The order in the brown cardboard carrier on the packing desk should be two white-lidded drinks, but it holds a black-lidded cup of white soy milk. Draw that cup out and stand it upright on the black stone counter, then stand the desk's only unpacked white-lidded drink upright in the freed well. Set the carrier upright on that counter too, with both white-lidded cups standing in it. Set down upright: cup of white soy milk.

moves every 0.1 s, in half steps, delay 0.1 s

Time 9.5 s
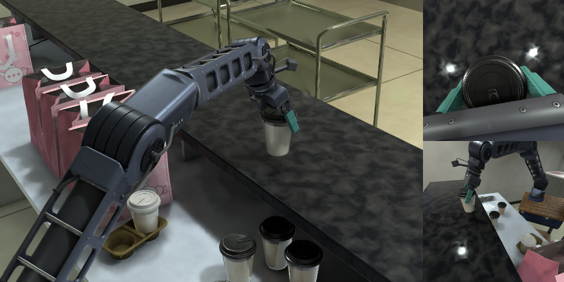C528 R540679604535591524555500417095e459621481

R500512500
R500526500
R500540500
R500538500
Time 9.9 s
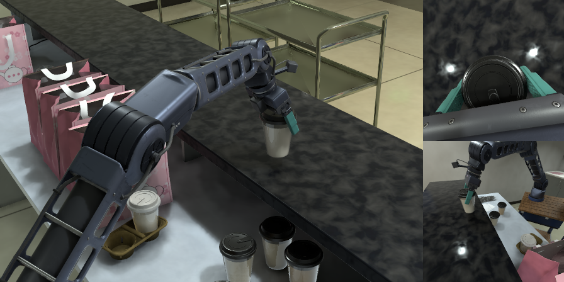C528 R540681604535591524556500417095e459621481

R500532500
R499522498
R499512498
hold
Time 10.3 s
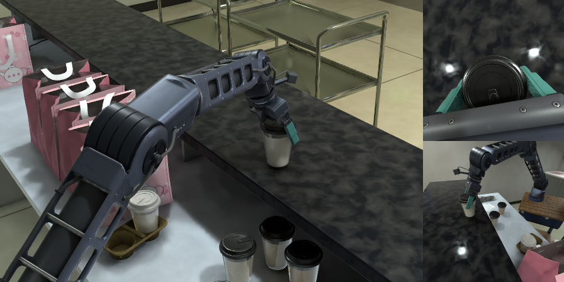C528 R540688605535591524555500417095e460622481

hold
hold
R498500501
R498502501
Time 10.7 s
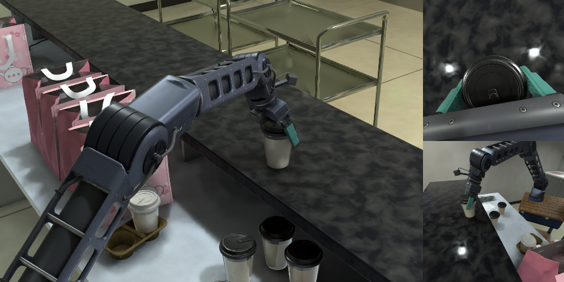C528 R540689604535591524555500417095e460622481

hold
hold
R500498500
hold
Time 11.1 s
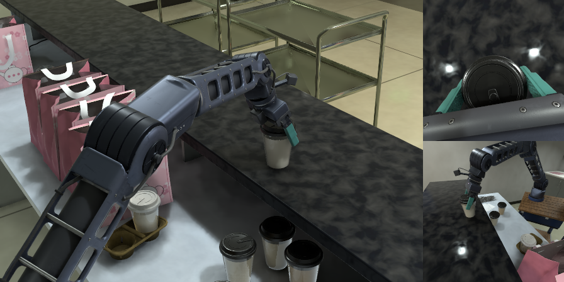C528 R540689604535591524555500417095e460622481

hold
hold
R500500500500500500515
hold
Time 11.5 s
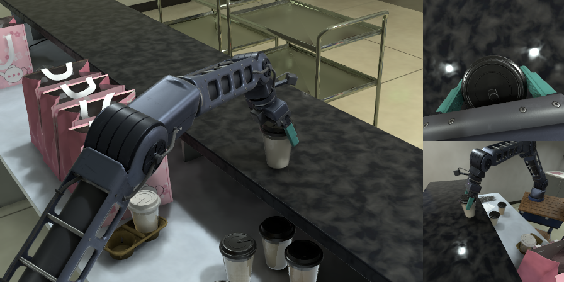C528 R540689604535591524555500417095e460622481

hold
hold
hold
hold
